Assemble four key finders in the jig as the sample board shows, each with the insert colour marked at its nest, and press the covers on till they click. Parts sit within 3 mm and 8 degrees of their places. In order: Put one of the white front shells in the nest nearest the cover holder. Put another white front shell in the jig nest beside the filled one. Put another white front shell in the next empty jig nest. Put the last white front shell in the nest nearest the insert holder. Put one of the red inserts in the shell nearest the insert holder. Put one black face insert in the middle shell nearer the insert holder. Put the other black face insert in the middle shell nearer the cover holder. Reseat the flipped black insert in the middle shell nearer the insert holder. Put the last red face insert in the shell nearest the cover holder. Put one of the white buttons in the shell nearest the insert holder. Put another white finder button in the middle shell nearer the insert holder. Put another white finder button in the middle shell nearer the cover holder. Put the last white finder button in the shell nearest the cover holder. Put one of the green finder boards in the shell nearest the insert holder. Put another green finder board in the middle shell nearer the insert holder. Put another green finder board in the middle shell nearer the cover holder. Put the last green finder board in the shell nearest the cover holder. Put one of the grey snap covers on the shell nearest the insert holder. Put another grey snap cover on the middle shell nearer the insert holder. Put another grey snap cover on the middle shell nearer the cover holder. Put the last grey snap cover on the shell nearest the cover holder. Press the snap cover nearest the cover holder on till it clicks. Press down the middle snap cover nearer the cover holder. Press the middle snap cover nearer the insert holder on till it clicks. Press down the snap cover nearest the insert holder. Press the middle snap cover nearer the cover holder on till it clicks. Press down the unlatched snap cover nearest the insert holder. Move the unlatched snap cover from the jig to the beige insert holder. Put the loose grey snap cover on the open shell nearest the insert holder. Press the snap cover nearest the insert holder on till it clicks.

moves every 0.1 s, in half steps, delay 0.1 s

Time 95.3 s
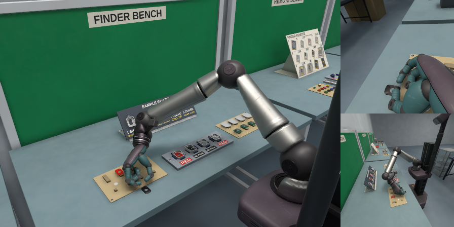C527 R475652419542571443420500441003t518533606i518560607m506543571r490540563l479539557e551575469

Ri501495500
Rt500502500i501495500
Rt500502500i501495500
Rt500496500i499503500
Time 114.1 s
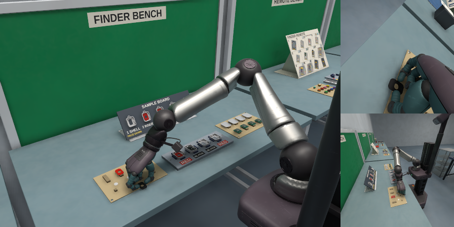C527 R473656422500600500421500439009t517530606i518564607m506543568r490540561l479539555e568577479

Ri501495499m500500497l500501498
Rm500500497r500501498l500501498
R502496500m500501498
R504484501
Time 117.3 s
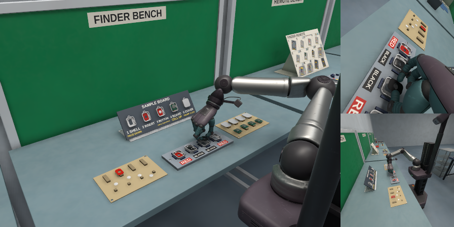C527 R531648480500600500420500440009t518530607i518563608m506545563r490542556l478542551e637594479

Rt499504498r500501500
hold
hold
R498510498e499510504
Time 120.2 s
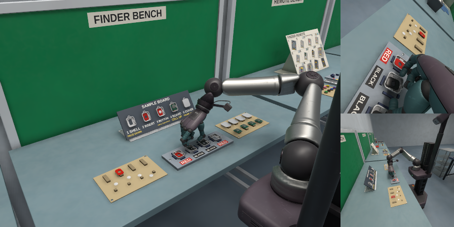C527 R519648470500600500420500440030t516516607i516577608m506543574r490541566l478539559e627591483

R488502488
hold
hold
hold
R502510498
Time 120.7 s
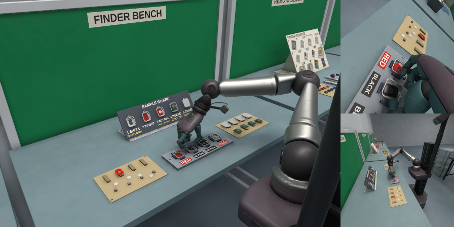C527 R516648468500600500420500440030t516516607i516577608m506543574r490541566l478539559e624590484

R502520500
R502524500
R502522500t500503499i500497500
R502514500t500501500i500498499
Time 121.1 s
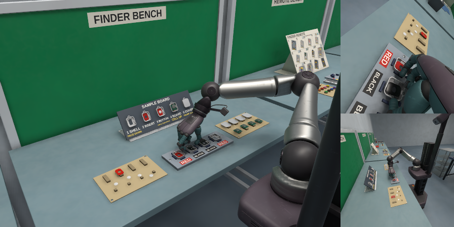C527 R517651469500600500420500440030t516516607i516577608m506543574r490541566l478539559e624591484

R506508501t501505499i501494499m500500498r500500497l501501498
R508504503t500501500i500499500m500500501r500499500l501500500
R508500503t500504499i500498500m500500499r500500499l501500500
R508500503t500501500i500501501m500500501r500500501l500500501
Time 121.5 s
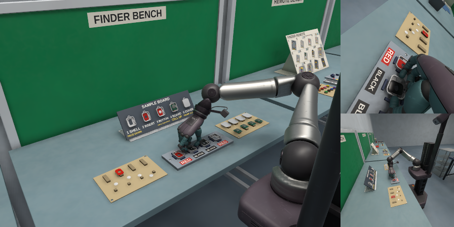C527 R517652469500600500420500440024t516519607i517573607m506543574r490540565l479539559e625592484

Rt501500500i500501500l500500501
hold
Rt500499500
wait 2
R502498500
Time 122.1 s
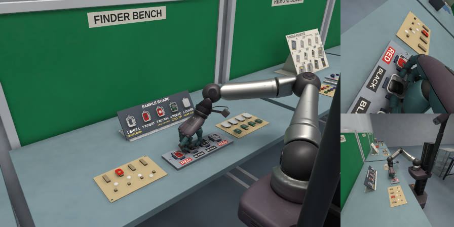C527 R518653470500600500420500440024t516520606i517574607m506543574r490540566l479539560e626592484

R504498503
R506498503
R508498503
hold
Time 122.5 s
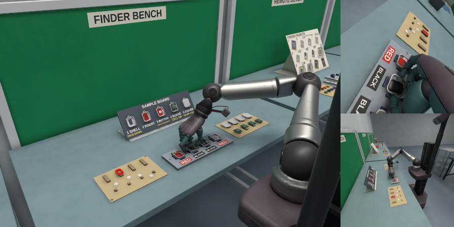C527 R518652470500600500420500440024t516520606i517574607m506543574r490540566l479539560e626592484

hold
R497500495
R493500493
hold
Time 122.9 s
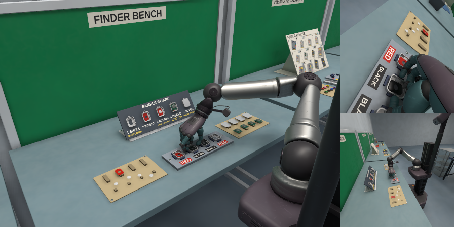C527 R519652470500600500420500440024t516520606i517574607m506543574r490540566l479539560e626592484

hold
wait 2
R500500498
R500502498500498500500t500504500i500495500
hold
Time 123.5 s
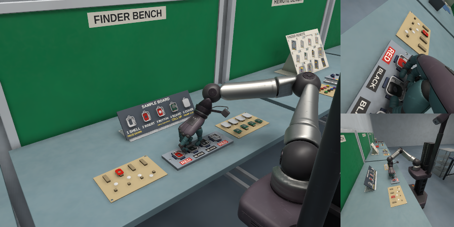C527 R518652470500600500420500440024t516520606i517574607m506543574r490540566l479539560e626592484

Ri501495500
Rt500498500i501495500
Rt500500499i500499500
Rt500503499i500498499m500500498r500500499l500500498
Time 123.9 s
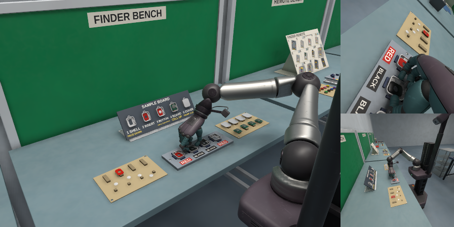C527 R518653470500600500420500440020t516521606i517569608m506543574r490540566l479539560e625592484

R500498498t500505499i500498499m500500497r500500497
R498484498t500505499i500497499m500500497l501500497
R491470491m500500497r500500497
R468456471i501496499m500500497r500500497l501501497
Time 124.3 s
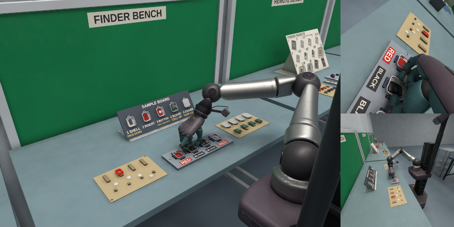C527 R518652470500600500420500440019t517522607i517569608m506543571r490540563l479539557e625592484

R440450446m500500497e442466507
R409456419m500500497r500500497l500500498e409460512
R392472402m500500497l500500498
R415486424t501503501i500498500m500500497r499501498
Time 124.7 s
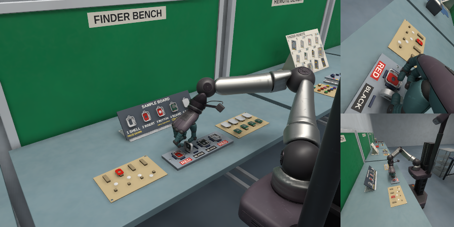C527 R509644462500600500420500440014t516526604i518566607m506544567r491540560l479540554e619587485

R453490454i500497500m500501498l500501499
Rt501503500r499501499l500501499
Rt501504501i500496501m500500509r500499507l500499507
Ri500496501r500499508
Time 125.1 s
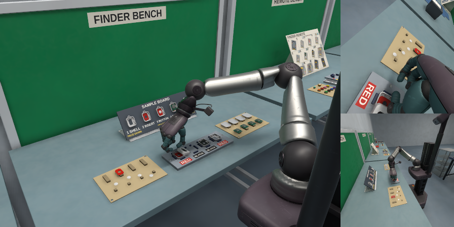C527 R501643455500600500420500440010t517528605i518563607m506544565r490541558l479541553e607583485

Rt500504501i500496501
Rt500503500i501495500
Rt500503500i501495500
Rt500503500i501495500
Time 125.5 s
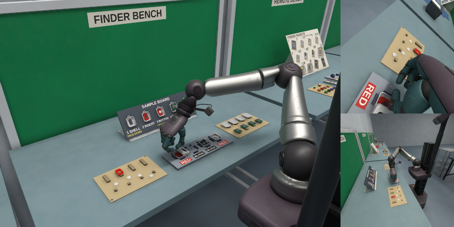C527 R501643455500600500420500440003t517533606i519558608m506544574r490540566l479539560e608583485

Rt500498500i500495500
Rt500499500i500499500
Rt500503498i500497498m500500499r500500498l500500498
R502500500t500498500i499510500m500500501r500501500l500500499
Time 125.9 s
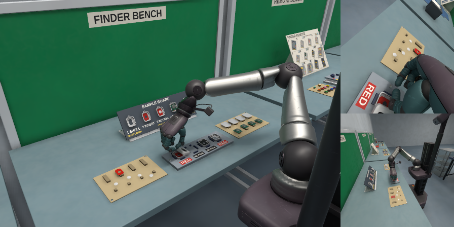C527 R501643455500600500420500440001t517533606i519553608m506544574r490540566l479539560e608583486

R504500503t499486501i497522500r500501500
R507500505t497482502i497524500m500500501r500500501
R512502512l501500501
R518504517t499493500
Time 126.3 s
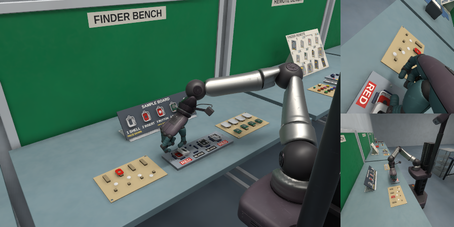C527 R501643455500600500420500440024t516520607i516575608m506544575r490540566l478539559e608583486

R525508524
R530512529
R532516531
R532518531500502500500
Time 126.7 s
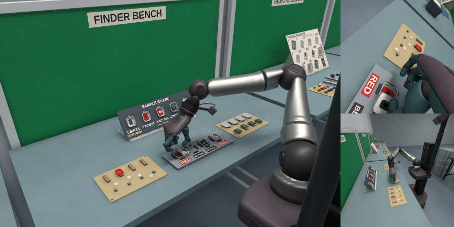C527 R505645459500600500420500440030t515516607i516578607m506544575r490540566l479539560e611585486

R528520527
R523518522
R516516515
R511514510
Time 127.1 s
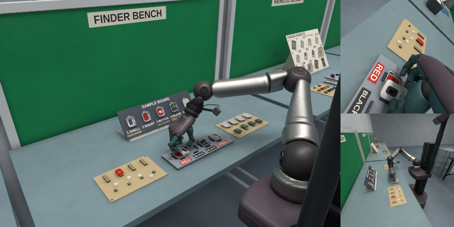C527 R509648463500600500420500440030t515516607i516578607m506544575r490540566l479539560e616587485

hold
hold
hold
R500500498
hold
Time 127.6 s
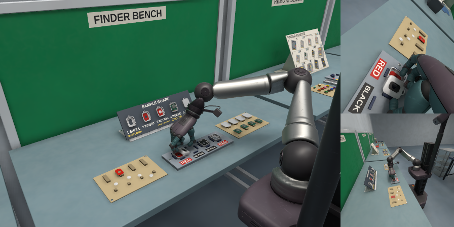C527 R510649464500600500420500440030t515516607i516578607m506544575r490540566l479539560e617588486

hold
R501504496
R503510496
R503512496
R504510499
R506506501
